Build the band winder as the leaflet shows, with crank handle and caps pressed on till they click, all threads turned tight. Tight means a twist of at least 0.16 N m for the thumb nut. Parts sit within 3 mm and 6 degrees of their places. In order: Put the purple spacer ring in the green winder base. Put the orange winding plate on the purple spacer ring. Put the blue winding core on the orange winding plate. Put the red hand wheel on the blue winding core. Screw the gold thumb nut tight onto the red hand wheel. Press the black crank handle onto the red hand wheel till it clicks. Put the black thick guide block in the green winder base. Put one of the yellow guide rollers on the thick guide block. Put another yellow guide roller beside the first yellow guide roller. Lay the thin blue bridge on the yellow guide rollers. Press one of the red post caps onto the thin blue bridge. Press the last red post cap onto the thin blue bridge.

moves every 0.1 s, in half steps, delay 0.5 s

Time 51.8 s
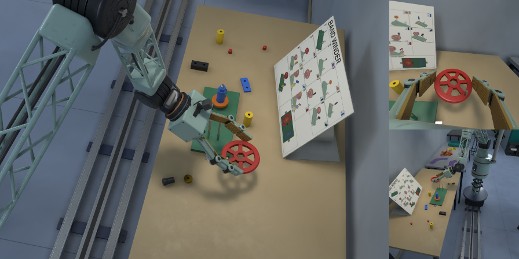C554 R554804455580557480476500403117e461648431

R484500601503460501500
R482504600502460499500
R484508599503460501500
R484510599503462501500
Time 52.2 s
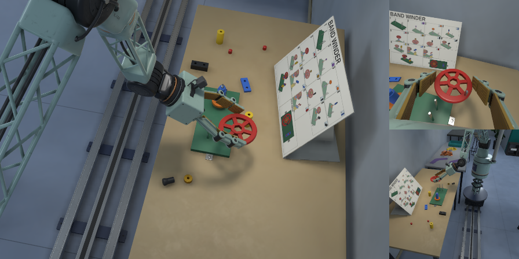C554 R550793472582557501501499400117e455639427

R485512598503462501500
R486514589503464501500
R490512567505472502500
R494508543504480503500
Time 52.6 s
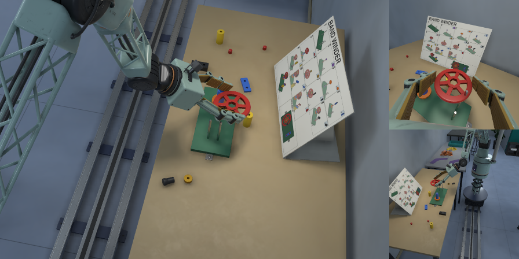C554 R546793496578557525531498405117e454640429

R498502519503488501500
hold
hold
hold
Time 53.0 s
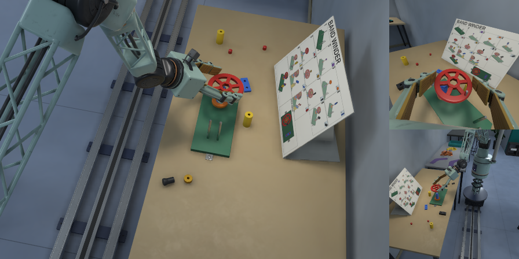C554 R543795516570557543553498415117e456643431

hold
hold
hold
R499508503
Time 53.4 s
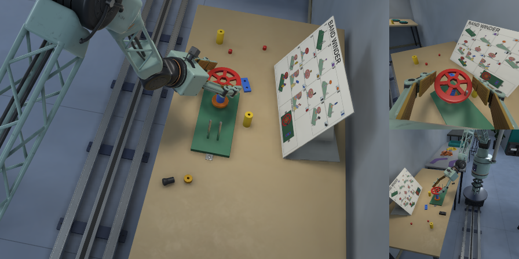C554 R542796520566557548559500419117e457644430

R500516504499498498500
R500520504
R501518502
R500518500
R500518500
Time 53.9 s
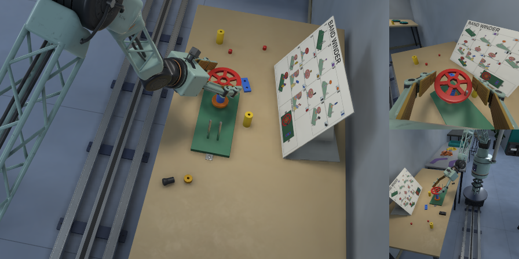C554 R542796520566557548559500419117e457644430

R500518500
R500518500
R500518500
R500514500
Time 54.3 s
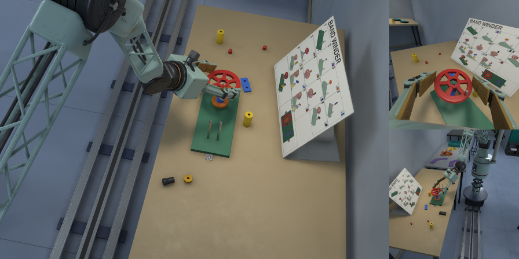C554 R542800520566557549559499420117e458648432

R500508500
hold
hold
hold
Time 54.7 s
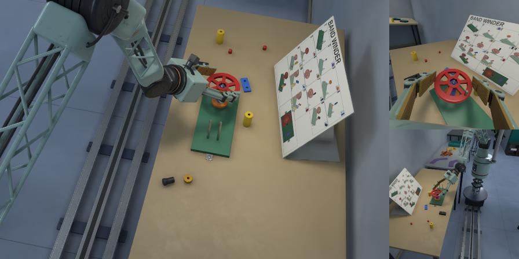C554 R542804520567557549559499419117e459651434

hold
R500500500500500500513
hold
hold
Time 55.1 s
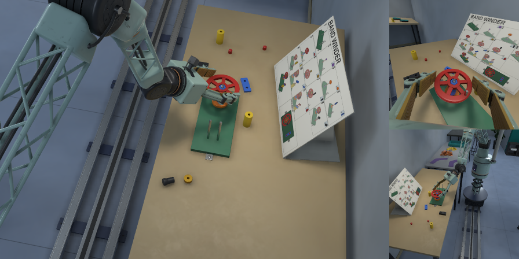C554 R542805520566557549559500420117e460651434

hold
R500498500
R496486497
R496474495
R493466495
R494470496
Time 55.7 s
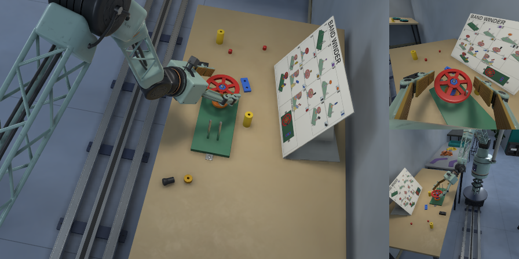C554 R542805520566557549559500420131e460651434

R496480497
hold
hold
hold
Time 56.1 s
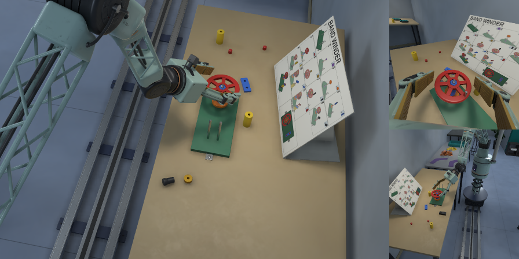C554 R541801520567556549559500420131e458647432

R496494487497502504460
R491488471493504508460
R483478446488506517460
R476476427485508523460
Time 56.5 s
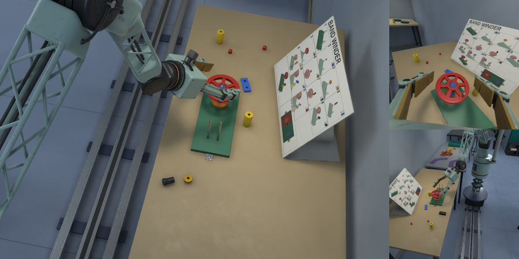C554 R541798519566557549559500420131e457645431

R472482414482510527460
R470492415483510528460
R475502425484508526469
R478508435486508522500
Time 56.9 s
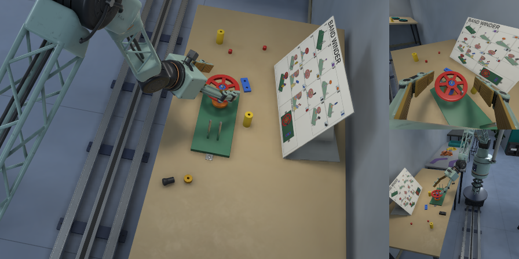C554 R539796515565561546558499419119e456639427

R480514445487508520500
R481516447489506519500
R483518451491506518500
R484520454490506516500
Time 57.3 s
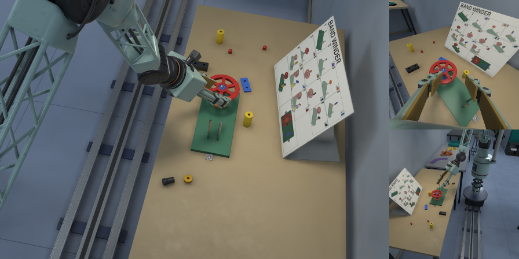C554 R534793498556576535553500415062e454627416

R486520458490504516500
R484520459492504515500
R485520456492506515500
R484520457492506515500
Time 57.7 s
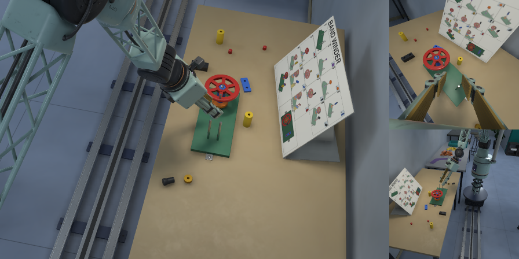C554 R530795486546585526549500413052e455624411

R484520457492504515500
R484520457492504515500
R485520456492506515500
R484522452491506518500
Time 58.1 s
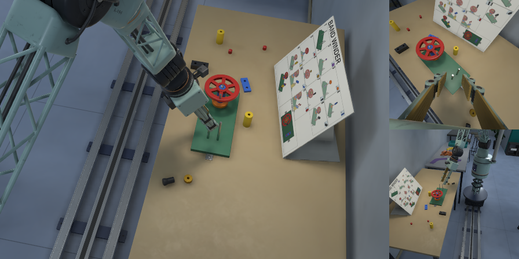C554 R527799477538590520546500411052e458623409

R480524445490506520500
R480526441491506522500
R477530434490508525500
R472534425488508530500
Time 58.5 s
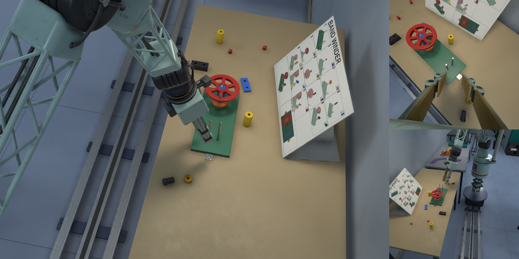C554 R524803468530594514543500410052e461623407

R476528432489508528500
R484520452494506519500
R490510476496504511500
R497504490496500506500
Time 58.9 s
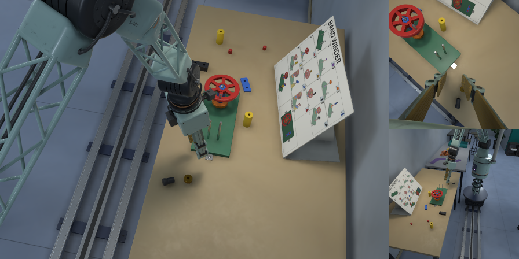C554 R521807458519598508539500408052e465624404

R501500497
R500500500498500501500
hold
R500500500
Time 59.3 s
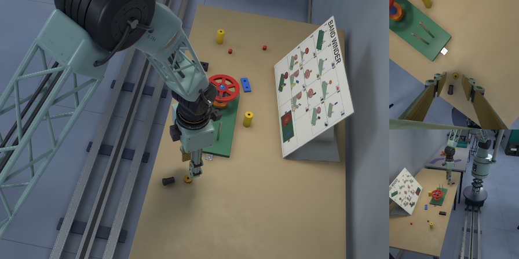C554 R516813444502600501534501406052e473627401

hold
hold
R500514500
R499532498
